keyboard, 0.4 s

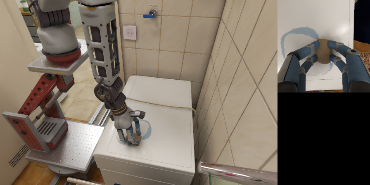R -34 565 411, 28 96 -7, -24 0 -97, 19, tips 18 -17 147, 18 18 148, -18 18 149, -18 -18 149. Camera 1397, -1 63 78, 100 2 0

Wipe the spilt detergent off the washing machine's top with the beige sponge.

> d37 w25 x15
